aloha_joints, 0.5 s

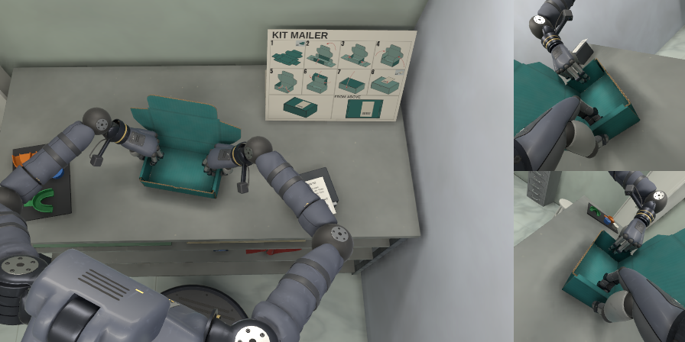R joints 63 25 -81 77 96 -55 -53, 529 -8 43, 1 3 -100, -6 100 3, 11, tips 15 42 124, 23 67 124, 6 68 124, -10 43 58, -21 41 52. L joints 39 45 -46 86 89 -69 -63, 514 206 39, 2 -2 -100, -10 99 -2, 3, tips 15 -33 124, 23 -51 124, 6 -51 124, -10 -43 56, -22 -41 51. Torso joints 775. Base. Camera 80 -228 1314, 35 9 -93, 26 -96 1
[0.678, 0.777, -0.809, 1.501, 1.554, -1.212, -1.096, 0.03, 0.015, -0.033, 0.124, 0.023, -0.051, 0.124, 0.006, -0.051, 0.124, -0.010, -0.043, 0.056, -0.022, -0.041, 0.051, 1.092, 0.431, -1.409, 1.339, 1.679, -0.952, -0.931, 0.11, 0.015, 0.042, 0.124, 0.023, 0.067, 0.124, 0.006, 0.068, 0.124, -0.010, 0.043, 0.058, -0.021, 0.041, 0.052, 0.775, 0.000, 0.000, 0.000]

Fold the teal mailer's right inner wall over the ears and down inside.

[0.667, 0.765, -0.815, 1.467, 1.560, -1.208, -1.121, 0.00, 0.020, -0.072, 0.105, 0.020, -0.036, 0.116, 0.005, -0.035, 0.114, -0.010, -0.043, 0.056, -0.022, -0.042, 0.051, 1.020, 0.458, -1.325, 1.315, 1.806, -0.925, -1.074, 0.00, 0.021, 0.076, 0.103, 0.022, 0.057, 0.121, 0.006, 0.058, 0.120, -0.010, 0.043, 0.056, -0.021, 0.042, 0.051, 0.774, 0.000, 0.000, 0.000]
